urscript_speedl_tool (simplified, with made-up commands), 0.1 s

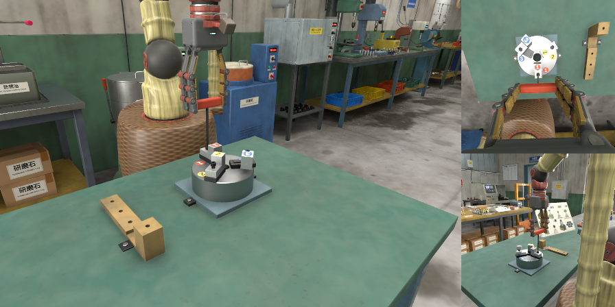R -53 175 688, 0 100 0, -77 0 -64, 79. Camera 388, 1 41 91, 100 -2 0

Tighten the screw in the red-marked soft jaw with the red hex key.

speedl(in_tool([0.000, -0.001, -0.020, 0.01, 0.03, -0.20]), a=5)
rq_move(122)
